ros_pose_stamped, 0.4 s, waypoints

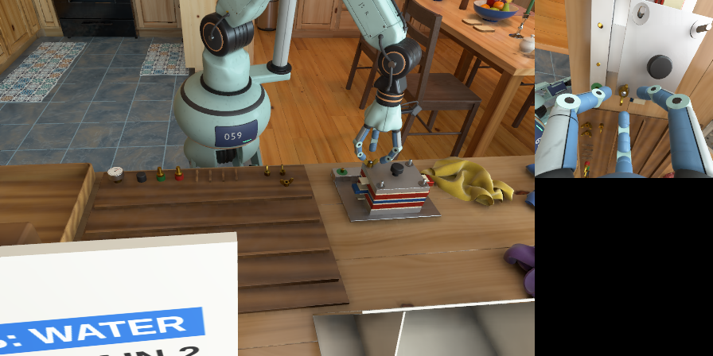R 432 244 140, 0 0 -100, 83 -56 0, 42, tips 0 -29 147, 25 15 147, -25 15 147. Base. Camera 1040 -329 681, -70 32 -63, 38 92 5
pose: {position: {x: 0.4322, y: 0.2436, z: 0.1399}, orientation: {x: -0.883, y: -0.470, z: 0.001, w: 0.002}}
gripper: {position: 0.0420}
thumb: {thumb_x: 0.0000, thumb_y: -0.0287, thumb_z: 0.1471}
index: {index_x: 0.0252, index_y: 0.0149, index_z: 0.1466}
middle: {middle_x: -0.0251, middle_y: 0.0145, middle_z: 0.1467}
base: {forward: 0.0000, left: 0.0000, turn_left: 0.000}

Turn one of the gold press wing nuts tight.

pose: {position: {x: 0.4322, y: 0.2436, z: 0.1399}, orientation: {x: -0.752, y: -0.660, z: 0.001, w: 0.001}}
thumb: {thumb_x: 0.0000, thumb_y: -0.0293, thumb_z: 0.1468}
index: {index_x: 0.0258, index_y: 0.0150, index_z: 0.1463}
middle: {middle_x: -0.0253, middle_y: 0.0142, middle_z: 0.1467}
base: {forward: 0.0001, left: 0.0000, turn_left: 0.000}
